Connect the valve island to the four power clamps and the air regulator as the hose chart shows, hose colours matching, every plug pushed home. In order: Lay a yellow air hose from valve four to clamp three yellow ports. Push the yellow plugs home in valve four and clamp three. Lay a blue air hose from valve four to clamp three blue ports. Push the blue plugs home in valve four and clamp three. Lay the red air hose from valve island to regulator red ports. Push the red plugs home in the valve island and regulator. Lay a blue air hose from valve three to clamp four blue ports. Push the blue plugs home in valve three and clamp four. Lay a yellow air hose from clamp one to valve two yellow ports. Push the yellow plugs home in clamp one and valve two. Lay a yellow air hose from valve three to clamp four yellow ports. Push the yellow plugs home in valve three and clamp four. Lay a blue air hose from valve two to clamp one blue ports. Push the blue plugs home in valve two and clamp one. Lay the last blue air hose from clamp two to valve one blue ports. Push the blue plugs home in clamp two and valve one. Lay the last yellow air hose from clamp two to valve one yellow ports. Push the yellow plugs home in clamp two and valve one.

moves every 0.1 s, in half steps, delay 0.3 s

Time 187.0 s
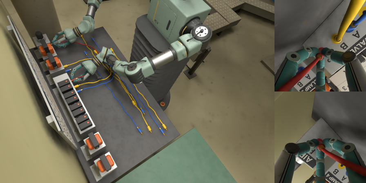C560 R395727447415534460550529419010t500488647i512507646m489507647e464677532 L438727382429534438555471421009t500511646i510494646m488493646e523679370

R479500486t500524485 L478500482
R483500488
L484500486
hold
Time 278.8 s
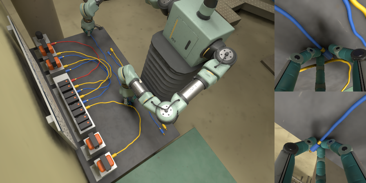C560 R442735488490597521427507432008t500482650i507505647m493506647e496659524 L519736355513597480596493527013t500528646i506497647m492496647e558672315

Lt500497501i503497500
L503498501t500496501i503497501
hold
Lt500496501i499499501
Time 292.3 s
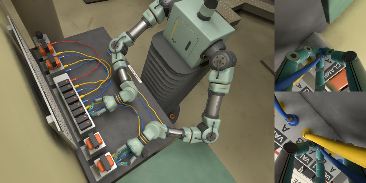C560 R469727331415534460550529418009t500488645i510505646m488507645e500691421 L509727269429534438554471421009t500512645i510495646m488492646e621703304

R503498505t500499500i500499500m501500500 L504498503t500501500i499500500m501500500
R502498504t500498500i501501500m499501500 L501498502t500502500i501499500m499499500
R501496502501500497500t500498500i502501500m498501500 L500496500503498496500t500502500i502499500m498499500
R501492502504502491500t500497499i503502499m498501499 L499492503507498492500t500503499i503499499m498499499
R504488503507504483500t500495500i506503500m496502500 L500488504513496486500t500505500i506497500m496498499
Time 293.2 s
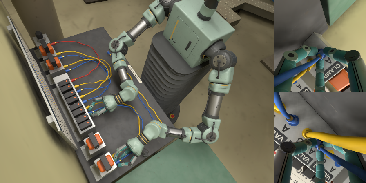C560 R469727331417540462551528419020t500482646i516508646m484509646e499690420 L509727269432540439554472421020t500518646i515492646m484490646e619701303

R516472510517512453500i501501500 L514472518536490466500i500499500
R518466513515514454500 L517466516536486468500t500501500
R522456520511520456500 L526456516536482473500
R526446529506524459500i500499500 L533444517536476477500i500501500
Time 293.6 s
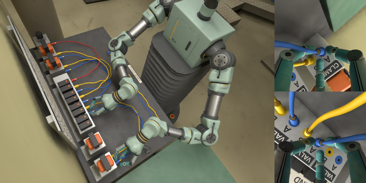C560 R472724332425559470552525418025t500479646i518510646m482510646e499688418 L511725271443559443554475420026t500520646i518490647m482489646e615697300

R526440538503530462500 L539438516535472480500
R525440545500534464500e498480487 L544438516534466483500
R521450563498536470500e475468508 L548448523529464487500
R516462584499538476500e446450539 L552462532525460492500
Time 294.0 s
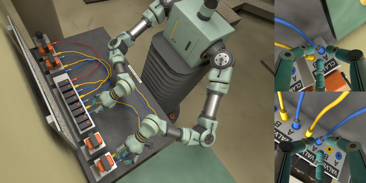C560 R475719335440578481549517415026t500479647i519511646m482511646e499684415 L515719273458578453558483421027t500521646i518489647m482489646e608691297

R512480611500538482500e420428568 L556480543520458494500
R509492632500540487500e408410592 L560494552513456495500
R506502648498542487500e413406603 L562500556512454496500
R506508652498544487500e428424606 L563504558510454497500
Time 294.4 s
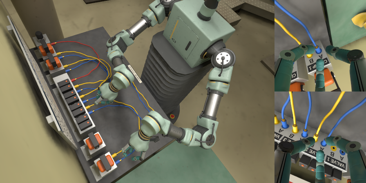C560 R479711344453588491534509407026t500479647i519510647m482511646e496680416 L523711276473588461572491431027t500521646i519489647m482489646e604685294

R506510652500544487500e444444607 L563506558511454499500
R506510652501542488500e458460607 L561506559511454499500
R505508650499542489500e465466612 L563506558511454499500
R505508650499542489500e473474615 L561506559510454497500
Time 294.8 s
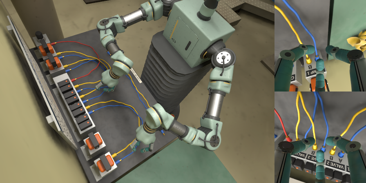C560 R480711366458591499513505401026t500479647i519510647m482511646e481666432 L533711284484591462587494450027t500521646i519489647m482489646e607680291

R505508650499542489500e480480620 L563506558510454497500
R506508649499542489500e487484625 L561506559510454497500
R506508649499542489500e496488630 L561504559511454499500
R506508648499542489500 L563506558511454499500
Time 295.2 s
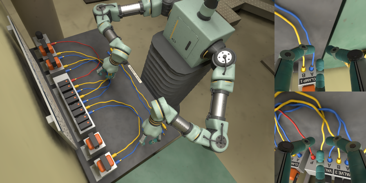C560 R481712390464593507491504401026t500479647i519510647m482511646e475659450 L543713294494593464596496474027t500521646i519489647m482489646e610672288

R506508648499542489500 L563506558511454499500
R506508645499540489500 L562508556510454497500
R507518633500540491500 L558518551510454497500
R505534616500540491500 L550534544511456499500
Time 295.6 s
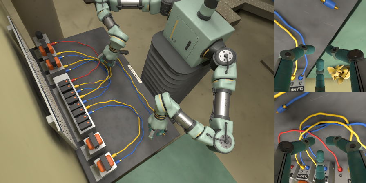C560 R482714414472595513468504405026t500479647i519510647m482511646e474657472 L554714303503595469600496499027t500521646i519489647m482489646e612666285

R503558581498538492500e534536579 L536558531511458499500
R502574548498534492500 L522576518509462500500
R501562524 L511562508506474499500
R501534511501512497500 L504536503
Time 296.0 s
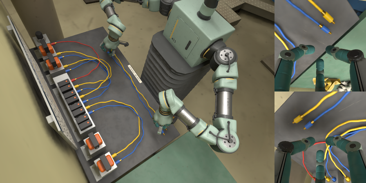C560 R483717436481596518448506415026t500479647i519510647m482511646e478656494 L563717312511596476597495525027t500521646i519489647m482489646e613662284

hold
R503500501
L503498501
hold
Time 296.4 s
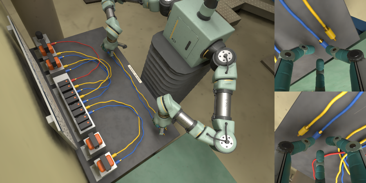C560 R483727442487597520436507424026t500479647i519510647m482511646e482662500 L566728314515597482591493540027t500521646i519489647m482489646e615669286

hold
R502498499
R503498496 L502498499
hold
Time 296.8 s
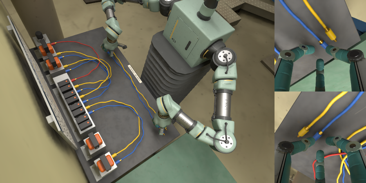C560 R483728443488597520435507424026t500479647i519510647m482511646e482662500 L566728314515597482591493540027t500521646i519489647m482489646e616669286

hold
hold
L503498501t500507500i493504500m507504500
Li493504501m506504501
Lm506504501
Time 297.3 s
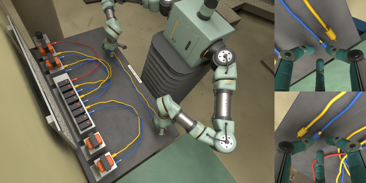C560 R483728442487597520435507424026t500479647i519510647m482511646e481662499 L566728314515597482591493540027t500521646i519489647m482489646e616669286

Li492504499m507504500
Lm506504499
Lm505503499
hold
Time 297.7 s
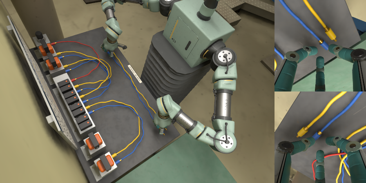C560 R483728442487597520435507424026t500479647i519510647m482511646e481662499 L566728314515597482591493540022t500528646i512493648m487492647e616669286

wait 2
Rt500493500i493497501m507496501
hold
Rt500494500i493496501
Ri492495499m508496499
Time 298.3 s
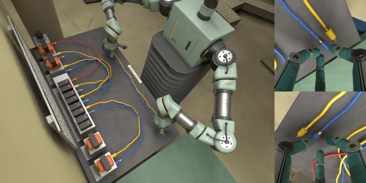C560 R483728442487597520435507424026t500479647i519510647m482510646e481662499 L566728314515597482591493540014t500528646i507495646m492496647e616669286

hold
hold
hold
hold
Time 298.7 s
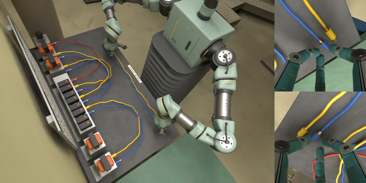C560 R483728442487597520435507424018t500472647i510506648m490506647e481662499 L566728314515597482591493540014t500528646i507495647m492496647e616669286

hold
R505502493 L489502514
R507506487498500501500 L476506528e459520512
R510514484 L468512539e446522514
R509520487 L468518539e448526517
R507526492 L481526530
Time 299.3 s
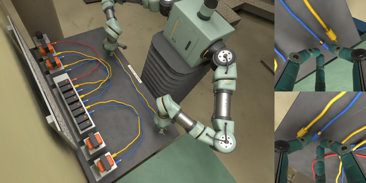C560 R484728441487597520435507424014t500472647i508504647m493505646e481663499 L565728315515597482591493541014t500528646i507495646m492496647e615669286

R508530498 L493530517
R505526502 L502528508
R505520502 L505522504
R504512503 L507514501
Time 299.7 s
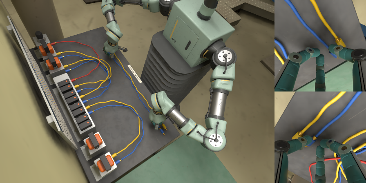C560 R485733439487597520435507424014t500472647i508504647m493505646e481666496 L560733320516597482591493541014t500528646i507495646m492496647e608674289

R502506504 L510506497
R501502506 L515502490
R500500509 L519498484
R498498510 L521498476i500501501
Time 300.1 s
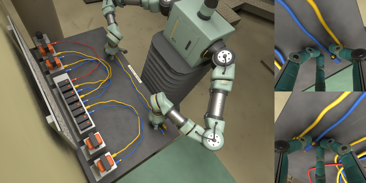C560 R485735440487597520435507424014t500472647i508504647m493505646e482668497 L561736321515597482591493540014t500528646i507495646m492496647e608676289

R496498511i499500499 L521498471
R494498510i498500499 L520498474i499501501
R496498509 L519500479i499500500
Ri499500500 L515500486i499499500
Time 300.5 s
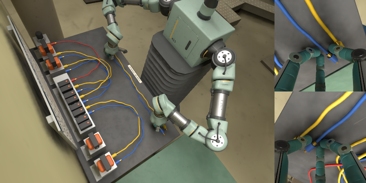C560 R485736441487597519435507424014t500472647i507504647m493504646e482668498 L564736317515597482591493540014t500528646i507497647m492496647e613676288

R501498506 L512500492i500498500
Li501496500
hold
Li502496500
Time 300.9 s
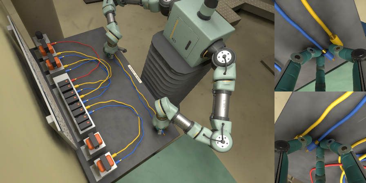C560 R484736442487597520435507424014t500472647i507504646m493504647e483667499 L566736314515597482591493540013t500528646i506497647m492496647e617675288

hold
Ri500500501 Li502497501
Li501499502
Li499502501
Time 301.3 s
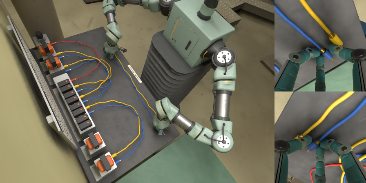C560 R484736442487597519435507424014t500472647i507504647m493504647e483667500 L567736314515597482591493540014t500528646i507495646m492496647e618675288

Ri501500500 Li498504500
R503498501 Li499505500
R503496501i502500500 L503498501
Ri502501500 Li501502500
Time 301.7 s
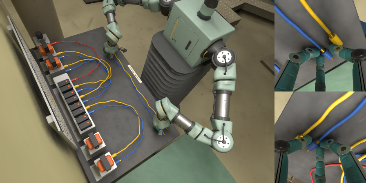C560 R484736442487597519435507424014t500472647i507504647m492504647e483667500 L567736314515597482591493540014t500528646i506496647m492496647e617675288

Li501499501
Ri499500500 Li501497500
Li501496500
Li501494500
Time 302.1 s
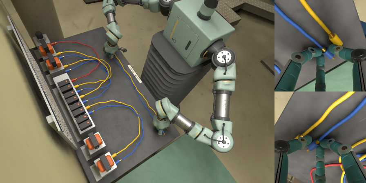C560 R484736442487597520435507424015t500472647i508504647m493504647e483667500 L567736314515597482591493540013t500528646i506499647m492496647e618675288

R500498500 Li500497500
Lt500497502
Li500500501
Li499502501
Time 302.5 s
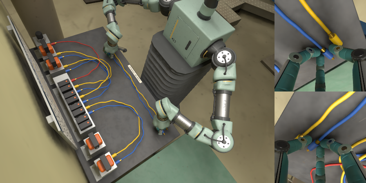C560 R484736442487597520435507424014t500472647i508504647m493504647e483667500 L567736314515597482591493540014t500528646i507495646m492496647e618675288

Lt500497501i498503500
Lt500496501i499503500
hold
Lt500496501i500501500
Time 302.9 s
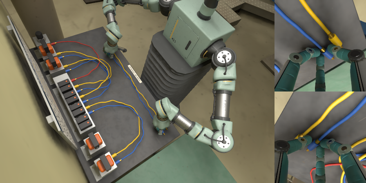C560 R484736442487597520435507424014t500472647i508504647m493504647e483667500 L567736314515597482591493541012t500525648i507496647m492496647e618675288

Lt500496501i502499500
Lt500495500i503498500
Lt500494500i503498500
Lt500492499
